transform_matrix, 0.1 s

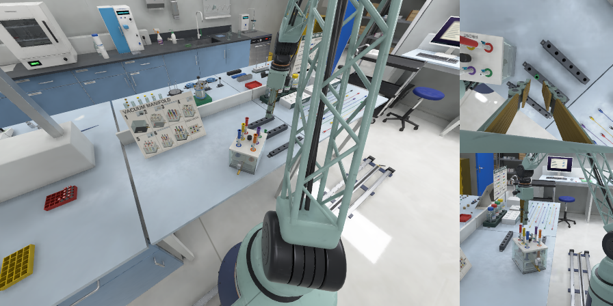R 586 -458 217, 0 1 -100, 56 -83 -1, 35. Base. Head -33 48. Camera 46 168 727, 57 -36 -74, -54 -84 0
matrix: 0.831 0.557 -0.004 0.586 0.557 -0.831 0.013 -0.458 0.004 -0.012 -1.000 0.217; gripper: 0.035
base: 0.000 0.000 0.000
head: -0.568 0.835

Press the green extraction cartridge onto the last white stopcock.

matrix: 0.830 0.557 0.002 0.587 0.557 -0.830 -0.005 -0.457 -0.001 0.006 -1.000 0.162
